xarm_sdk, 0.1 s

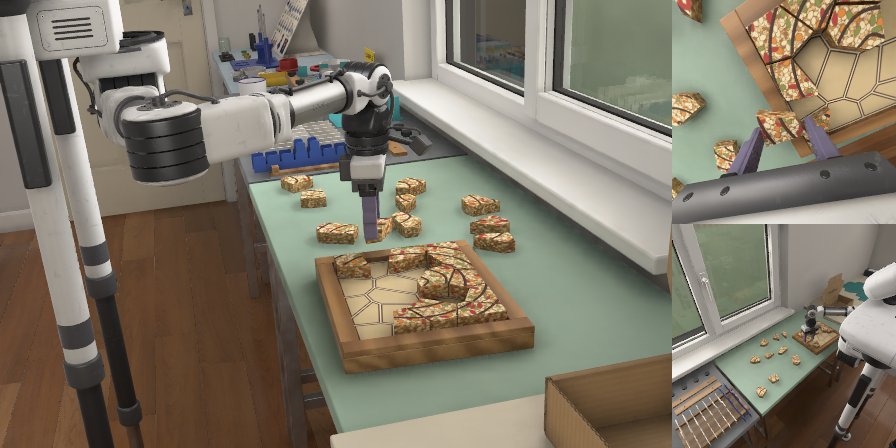R 586 -141 87, 0 1 -100, -31 -95 -1, 56. Base. Camera 320 -1262 542, 17 92 -37, 98 -21 -7
arm.set_servo_cartesian([586.1, -141.0, 86.6, -179.4, 0.1, -18.0])
arm.set_gripper_position(432)
base.move(0.0, 0.0, 0.0)

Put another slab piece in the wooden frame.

arm.set_servo_cartesian([578.6, -174.1, 83.6, -179.9, 0.1, -6.5])
arm.set_gripper_position(414)
